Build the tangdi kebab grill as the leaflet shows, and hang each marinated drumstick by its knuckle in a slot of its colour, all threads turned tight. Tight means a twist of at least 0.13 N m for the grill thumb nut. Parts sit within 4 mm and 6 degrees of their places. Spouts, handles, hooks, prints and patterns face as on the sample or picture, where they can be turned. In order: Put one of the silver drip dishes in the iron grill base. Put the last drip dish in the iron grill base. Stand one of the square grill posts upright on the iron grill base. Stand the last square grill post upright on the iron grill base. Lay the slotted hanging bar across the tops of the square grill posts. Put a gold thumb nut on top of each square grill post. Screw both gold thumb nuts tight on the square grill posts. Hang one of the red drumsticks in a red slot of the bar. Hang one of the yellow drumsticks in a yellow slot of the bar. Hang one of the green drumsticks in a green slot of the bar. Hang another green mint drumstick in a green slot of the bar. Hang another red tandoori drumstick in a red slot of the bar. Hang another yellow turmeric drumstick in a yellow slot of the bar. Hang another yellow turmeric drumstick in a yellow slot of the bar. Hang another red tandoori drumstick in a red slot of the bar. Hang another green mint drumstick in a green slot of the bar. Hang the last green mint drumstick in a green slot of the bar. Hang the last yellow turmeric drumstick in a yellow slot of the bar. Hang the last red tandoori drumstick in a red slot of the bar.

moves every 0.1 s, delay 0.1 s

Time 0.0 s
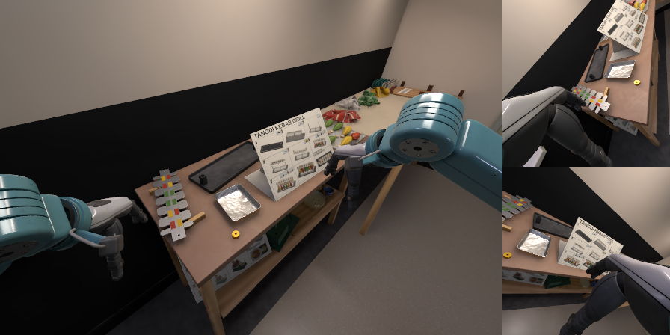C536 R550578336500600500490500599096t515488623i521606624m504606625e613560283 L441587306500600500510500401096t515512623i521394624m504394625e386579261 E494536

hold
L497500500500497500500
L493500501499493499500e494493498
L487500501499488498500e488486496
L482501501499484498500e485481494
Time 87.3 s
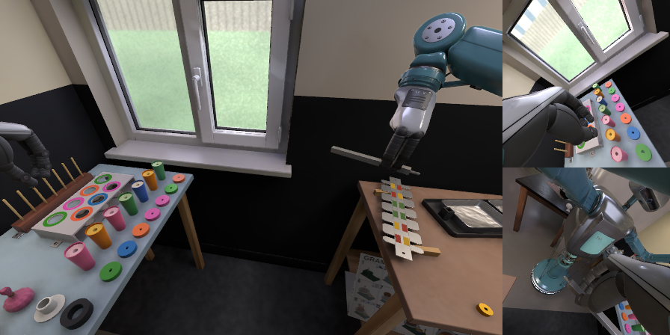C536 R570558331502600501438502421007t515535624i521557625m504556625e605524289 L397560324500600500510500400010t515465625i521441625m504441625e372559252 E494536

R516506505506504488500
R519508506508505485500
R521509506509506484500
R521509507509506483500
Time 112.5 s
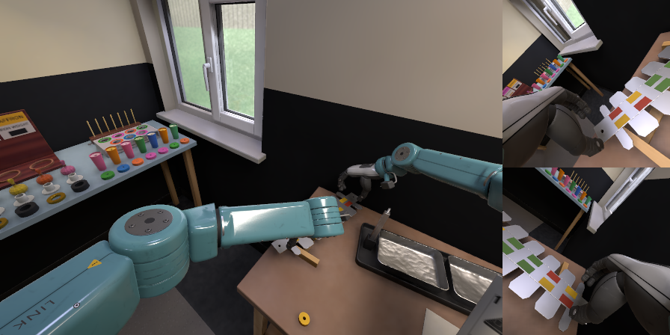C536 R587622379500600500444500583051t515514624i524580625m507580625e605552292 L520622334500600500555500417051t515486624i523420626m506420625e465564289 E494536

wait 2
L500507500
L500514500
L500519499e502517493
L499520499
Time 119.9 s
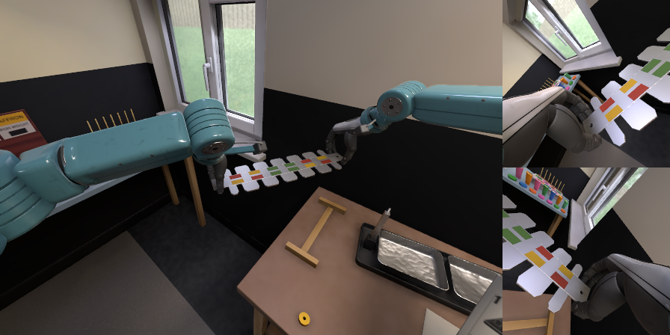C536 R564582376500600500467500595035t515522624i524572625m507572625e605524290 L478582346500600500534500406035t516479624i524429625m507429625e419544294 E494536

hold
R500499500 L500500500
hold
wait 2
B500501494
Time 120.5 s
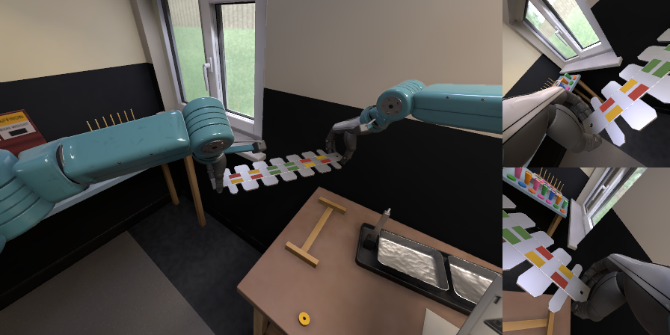C536 R564582376500600500467500595035t515522624i524572625m507572625e605524289 L478582346500600500534500406035t516479624i524429625m507429625e419544294 E494536

B501501484
B501502472
B502503461
B502503451
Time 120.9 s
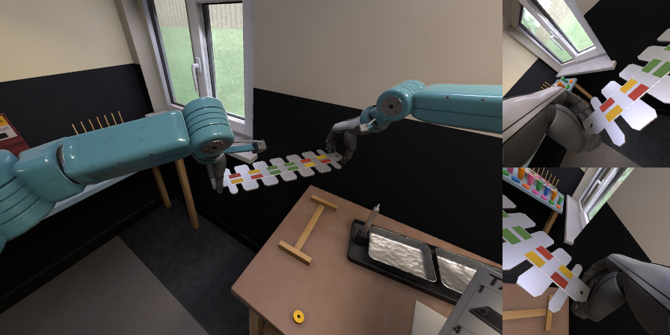C536 R564582376500600500467500595035t515522624i524572625m507572625e605524289 L478582346500600500534500406035t516479624i524429625m507429625e419544293 E494536

B502504442
B503504435
B503505429
B503505425
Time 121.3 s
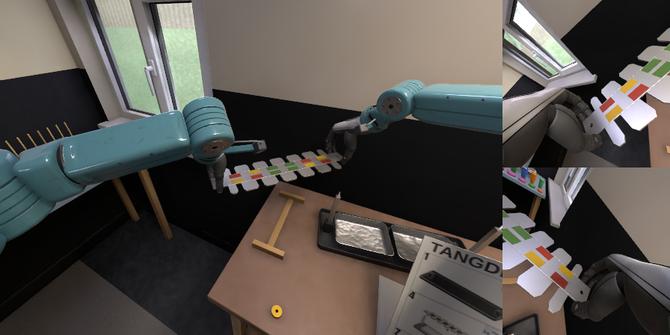C536 R564582376500600501467499595035t515522624i524572625m507572625e605524289 L478582346500600500534500406035t516479624i524429625m507429625e419544293 E494536

B503505423
B504505423
B504505424
B503505426
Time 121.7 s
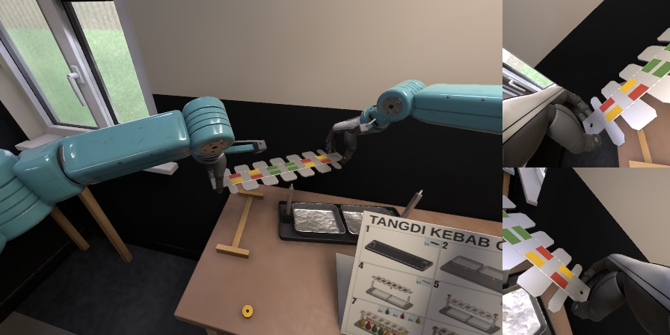C536 R564582376500600501467499594035t515522624i524572625m507572625e605524289 L478582346500600500534500406035t516479624i524429625m507429625e419544293 E494536

B503505431
B503504437
B502503445
B502503455
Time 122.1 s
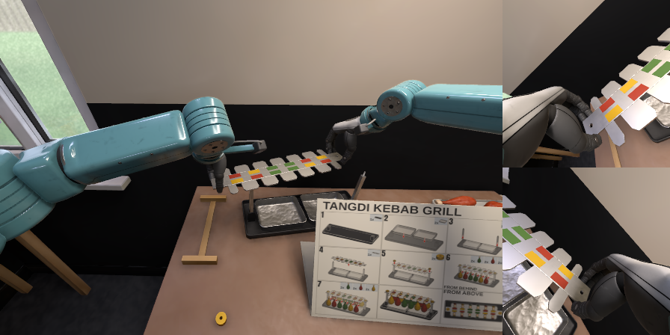C537 R564582376500600501467499594035t515522624i524572625m507572625e605524289 L478582346500600500534500406035t516479624i524429625m507429625e419544293 E494536

B501503465
B501502475
B500501487
L500500500500501500500
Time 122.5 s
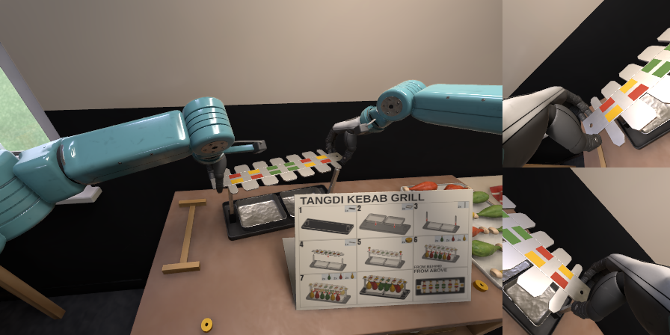C536 R564582376500600501467499594035t515522624i524572625m507572625e605524289 L478582346500600500534500406035t516479624i524429625m507429625e419544294 E494536

hold
hold
Rt500510498i500495499
hold
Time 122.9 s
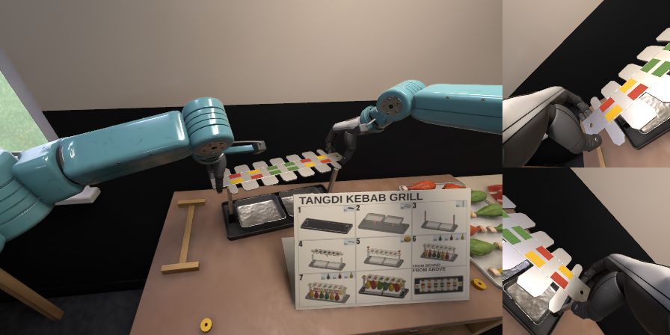C536 R564582376500600500467500595035t515522624i524572625m507572625e605524289 L478582346500600500533500406035t516479624i524429625m507429625e419544293 E494536

Lm499505499
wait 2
R503505509500501500500 L501505513500501500500
R506510518500503500500 L503510527500503500500
R508516525500504500500 L504515538500504500500
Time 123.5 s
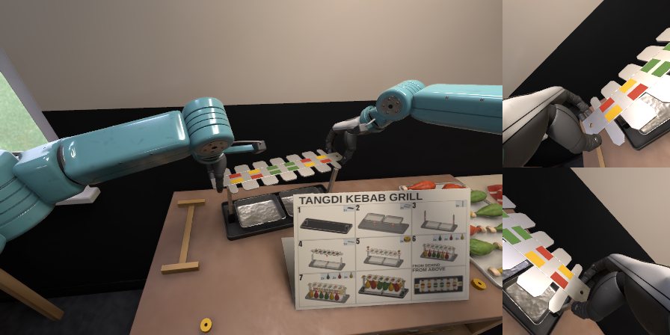C536 R565584379500600501468499595035t515522624i524572625m507572625e603526292 L478584349500600500532500405035t516479624i524429626m506429625e421545294 E494536

R509517528500505500500 L505516542500505500500
R508514525501504500500 L505515538501504500500
R507511520501503500500 L504512530501503500500
R504506511 L502506517501502500500
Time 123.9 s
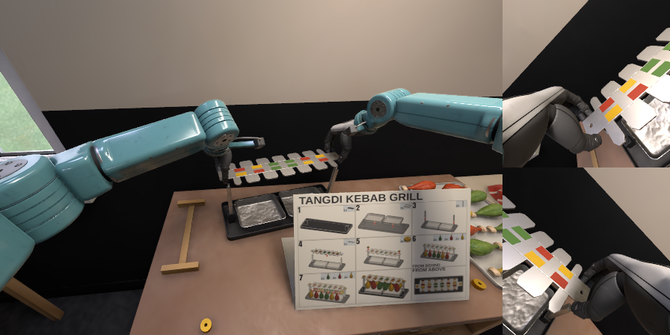C537 R568590389500600501474499597035t515522624i524572625m507572625e596532298 L480590365500600499526499404035t516479624i524429626m506429625e430548295 E494536

hold
L500499501
hold
hold
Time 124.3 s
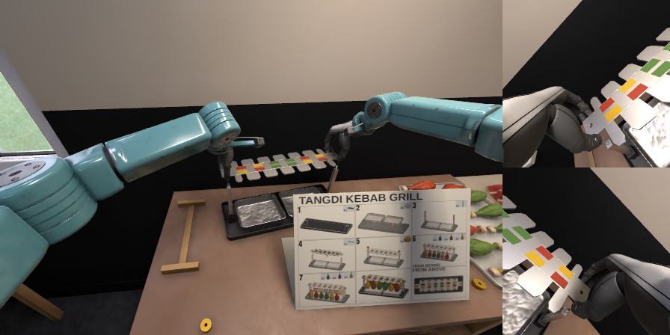C536 R569591391500600501475499597035t515522624i524572625m507572625e595533299 L480591368500600500525500403035t516479624i524429626m506429625e431548296 E494536

L500500500
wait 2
R500500499t500514497i500493499m499493498 L500500499t501485497i500508498m500507498
R501501497m499492498 L501501497t501484496
R502501495t501515497 L501502495
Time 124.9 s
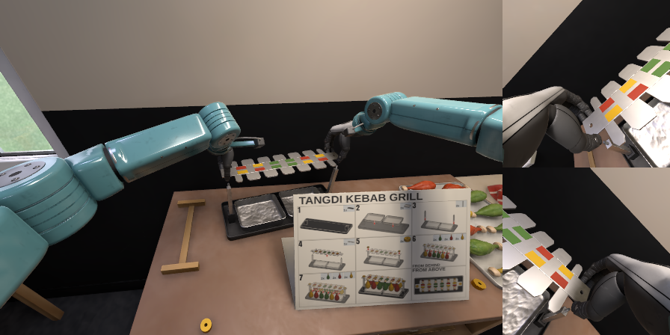C536 R569591390500600501475499597035t515522624i525572625m506572625e595533298 L480591367500600500525500403035t516479624i524429625m506429625e431548296 E494536

R502501494i499493499 L501502494i499508498
R501502495 L501502494
R501502495 L501502495
R502502495 L502502495e498497500
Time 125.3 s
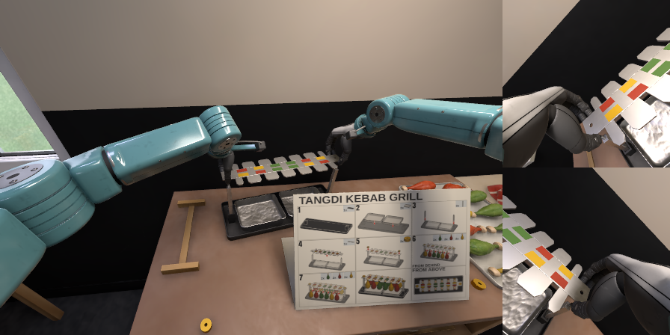C536 R570592388500600501475499597035t515522624i524572625m506572625e598532297 L481593365500600500525500403035t516479624i524429625m506429625e429549295 E494536

R502501495 L502502495
R502502494 L501501495
R501502494500501500500e503494498 L501502494
R501502494 L501502494
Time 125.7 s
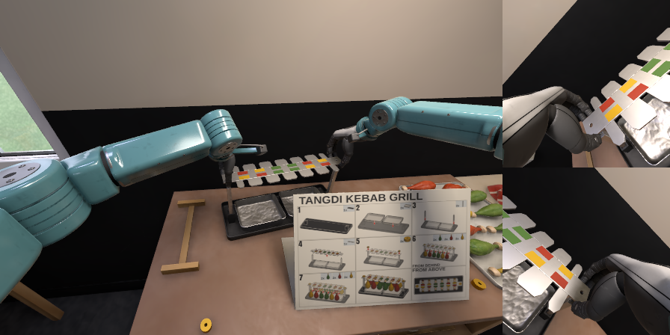C536 R571593386500600501475499597035t515522624i524572625m506572625e600531295 L481593363500600500525500403035t516479624i524429625m506429625e428549295 E494536

R501501495 L501502495
R502503496 L501502496
R501504498 L501504498
R500505499 L500505499
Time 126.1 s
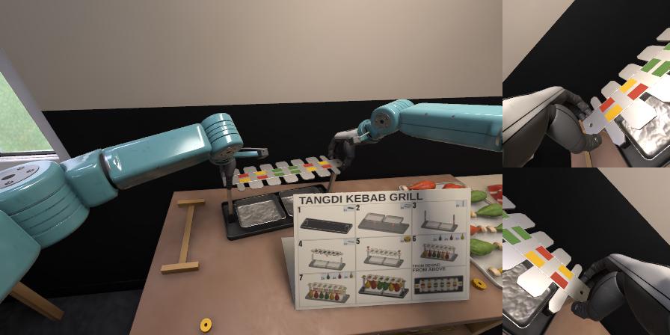C536 R571595384500600501476499597035t515522624i524572625m506572625e601530294 L482595361500600500525500403035t516479624i524429625m506429625e428550295 E494536

R500506499 L500506500
R500506499 L500505500
R500506500 L500505500
R500505500 L500506500
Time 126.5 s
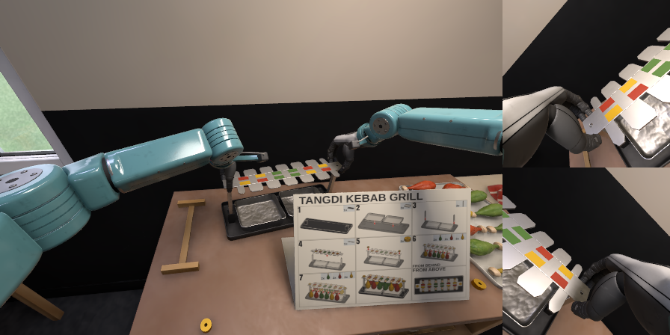C536 R571597384500600501476499597035t515522624i524572625m506572625e601532295 L482597361500600500525500403035t516479624i524429625m506429625e428551295 E494536

R500505500 L500506500
R500505500 L500505499
hold
L500501500
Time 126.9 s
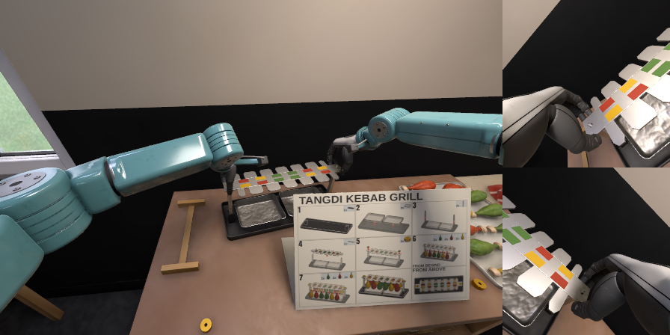C536 R571599384500600501476499597035t515522624i524572625m506572625e601533295 L482599361500600500525500403035t516479624i524429625m506429625e428552295 E494536

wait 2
Rt501514497 Lt501485497
R500500500t500507499i499496499m500496499 Lt501493499i499504499m500503499
Rt500499500i500501500m500501500 Lt500501500i500499500m500499500
hold
Rt500499500i500502500m500502500 Lt500501500i500498500m500498500
Rt500498500i500502500m500502500 Lt500502500i500498500m500498500
Rt500497500i500504500m500503500 Lt500503500i500497500m500497500
Rt500493500i500507500m500506500 Lt500507500i500493500m500493500
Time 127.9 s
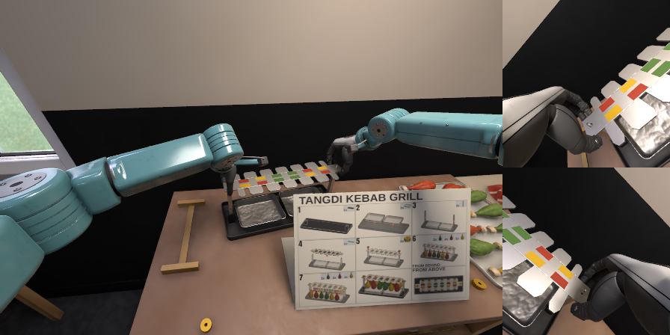C536 R571599384500600501476499597041t515519624i524575625m506575625e601533295 L482599361500600500525500403041t516482624i524426625m506426626e428552295 E494536

Lt500505500
Rt500496500m500504500
hold
hold
hold
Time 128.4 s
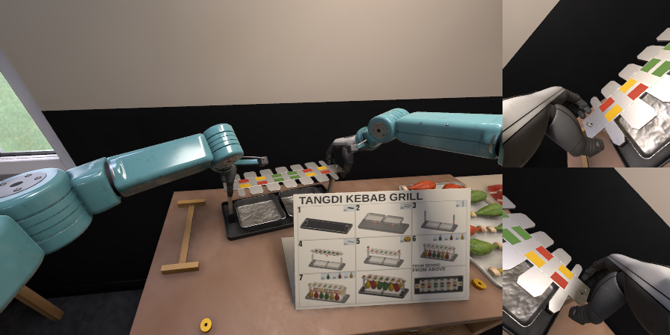C536 R571599384500600501476499597052t515513624i524581625m506580625e601533295 L482599361500600500525500403052t515487624i524420625m507420626e428552295 E494536

R500495500 L500495500
R500488500 L500488500
R500479500 L500479500
R500473500 L500473500
R500473500 L500473500
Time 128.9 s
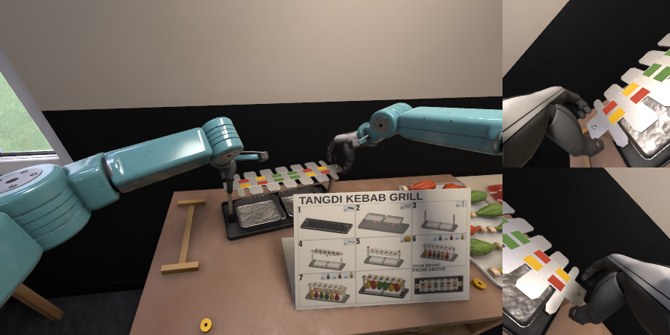C536 R571593384500600501476499597052t515513624i524581625m506580625e602530294 L482593361500600500525500403052t515487624i524420625m507420626e428549295 E494536

R500478500 L500479500
R500486500 L500487500
hold
L500499500
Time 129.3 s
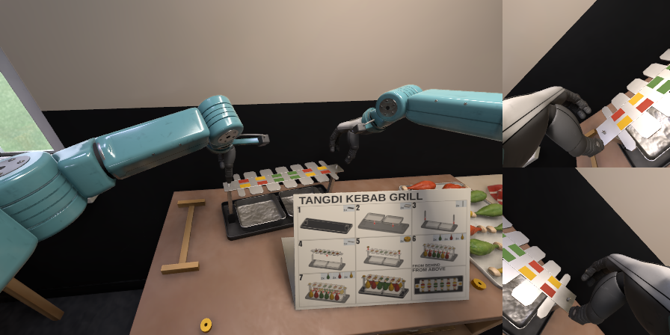C536 R571585384500600501476499597052t515513624i524581625m506580625e602528293 L482586361500600500525500403052t515487624i524420625m507420626e428546296 E494536

hold
hold
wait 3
Re501505500 Le500499500
Re503512501
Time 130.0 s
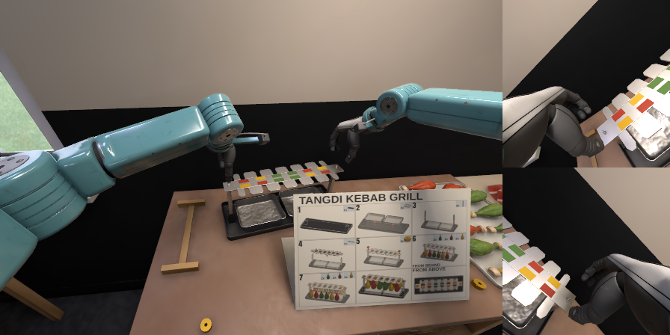C536 R571585384500600501476499597052t515513624i524581625m506580625e602528293 L482586361500600500525500403052t515487624i524420625m507420626e428546296 E494536

Re506519499
Re505522501
Re504520500
Re502520501
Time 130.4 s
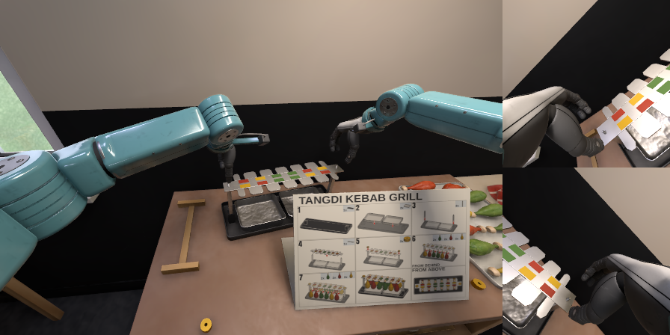C536 R571585384500600501476499597052t515513624i524581625m506580625e604536293 L482586361500600500525500403052t515487624i524420625m507420626e428546295 E494536

Re501519501
Re500518501
Re498519502
Re497520502
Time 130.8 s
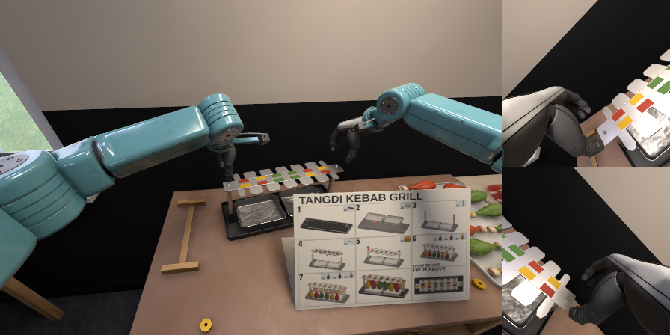C536 R571585384500600501476499597052t515513624i524581625m506580625e604544294 L482585361500600500525500403052t515487624i524420625m507420626e428545295 E494536

Re496520502
Re494520503
Re493520503
Re492520503
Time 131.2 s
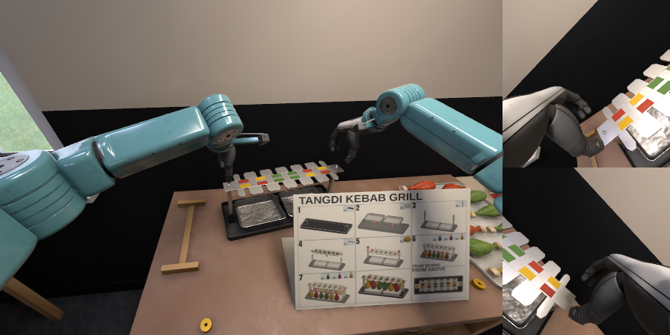C536 R571585384500600501476499597052t515513624i524581625m506580625e602553294 L482586362500600500525500403052t515487624i524420625m507420626e428546296 E494536

Re490520503
Re488519504
Re487518504
Re487517504
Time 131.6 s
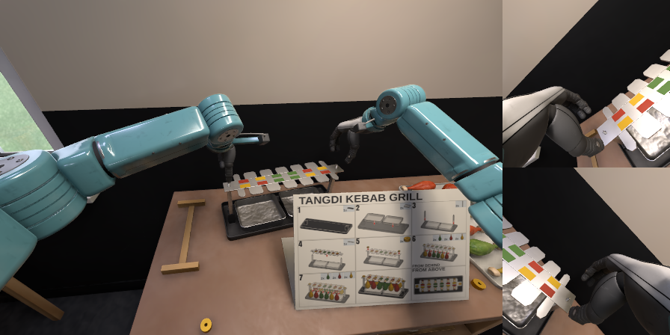C536 R571585384500600501476499597052t515513624i524581625m506580625e597561296 L482586362500600500525500403052t515487624i524420625m507420626e428546296 E494536

hold
hold
hold
R511501495500498500500t500506500i500495500m500496500 L499500490500505500500t500494500i500504500m500505500
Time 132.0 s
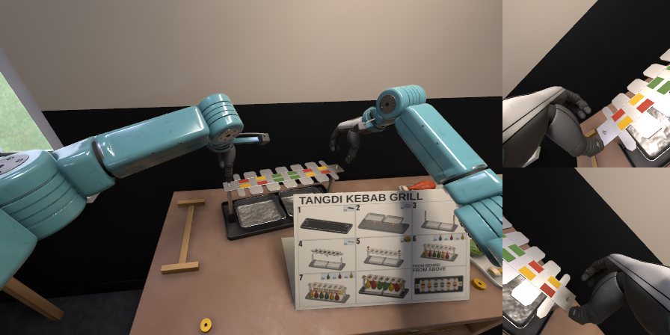C536 R571585384500600501476499597052t515513624i524581625m506580625e595563296 L482585361500600500525500403052t515487624i524420625m507420626e428545296 E494536

R524502491500496500500m500495500 L497501479500510500500i500505500
R538503485499494500500t500506500i500495500m500495500 L496503468500514500500t500494500m500505500e468503492
R546503482499493500500t500504500i500495500m500495500 L496506462500517500500t500496500i500505500m500505500e465504490
R550503480500493500500t500501500i499499500m500499500 L496510459499519500500t500499500i499501500m500502500e464507488
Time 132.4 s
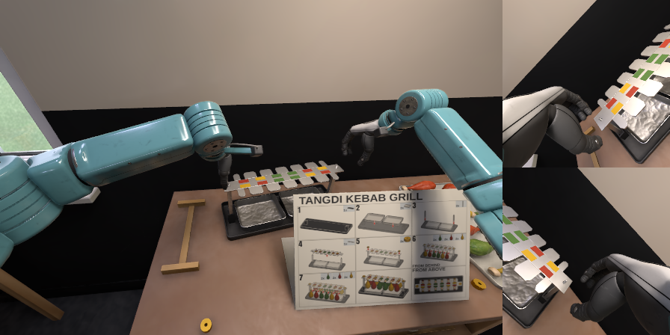C536 R588587378500600501467499594039t515520624i524574625m506574625e604564290 L480587348500600501503501400039t516480624i524426625m506426626e416547293 E494536

R551504479500492500500t500506499i499497499m500497499 L496514458499520500500t500494499i499503500m500504499e466510486
R551502479500492500500t500499500i499500500m501500500 L496517460499520500500t499501500i499500500m500501500e469511485
R550501478500492500500t500505500i500497500m500497500 L496520460499520500500t500495499i500503499m500503499e471512484
R550501477499493500500t500499501i500499501m500499501 L496524461499520500500t500501500i500501500m500500501e472515483
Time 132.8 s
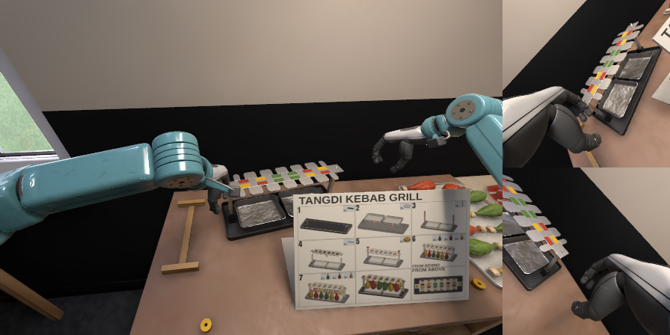C536 R606588370500600501458499591037t515522624i523573625m507573625e613563282 L479594333500600501478501402036t515478624i523427625m506428625e403552287 E494536

R549499476499493500500t500504500i500499500m500498500 L496527462499520500500t500496500i500502500m500502500e474515482
R549499475499493500500t500499500m500500501 L496528462499520500500t500491499i500504500m500505499e477514482
R549499474500493500500t500499500m500500499 L496528462499520500500t500501501i500500501m500499500e478513481
R548499473500493500500m500501500 L496528462499519500500i500499500e480513481
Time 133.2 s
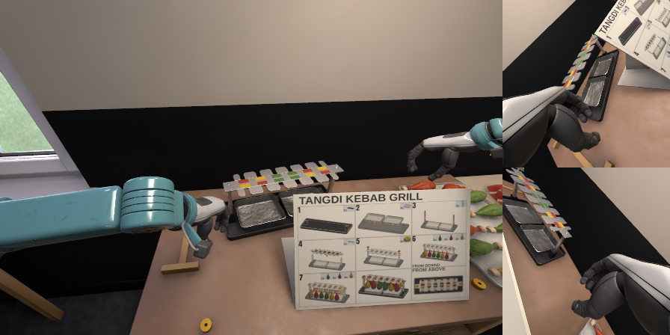C536 R627587360499600500449499586034t515523624i523572625m506572626e619559277 L477605317500600500451500413026t515472624i523430625m506432625e393558279 E494536

R546500471500493499500 L495528462500519500500e481512480
R542506468499493499500 L495528462500520500500
R537513464499493500500 L496528462499520500500
R529522462500495500500 L496527463499519500500
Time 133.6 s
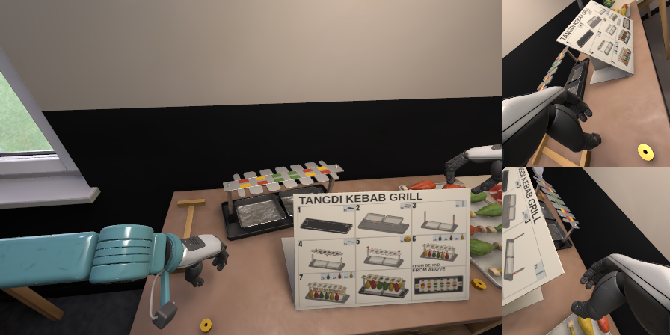C536 R644590346499600500440500580035t515522624i523572625m507572625e623555272 L475617301500600500428500430034t515478625i523429625m506428625e386563271 E494536

R520528461500496499500 L496526465500518500500
R510528466 L497519474500514500500
R503525472500498500500 L498512483499509500500
R499524476e513495467 L499509489499506500500
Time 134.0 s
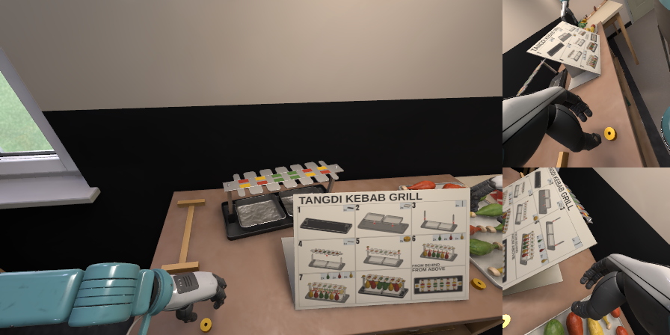C536 R650600332500600501437500577035t515522624i523572625m507572625e629559257 L474625290500600501416500446035t515478625i523429625m506428625e382565265 E494536

R498523478 L499506492
R497521480 L499502497500501500500
R497521482499499500500e503503481
R497521482e500515482 L500500501
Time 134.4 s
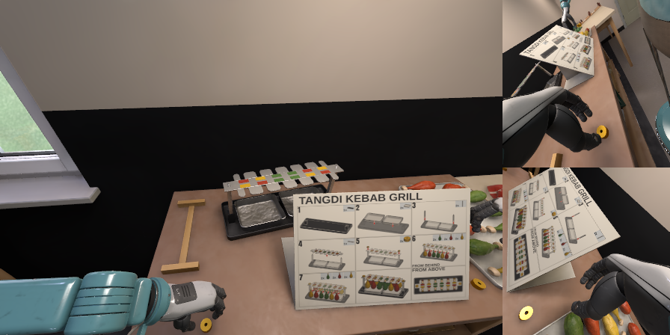C536 R649609324500600501436500577035t515522624i523572625m507572625e633556246 L474626288500600500414500449035t515478625i523428625m506428625e382566264 E494536

R498526477e498524478
R497532470e497527472
R497533468500499500500
R498526474 L500500500
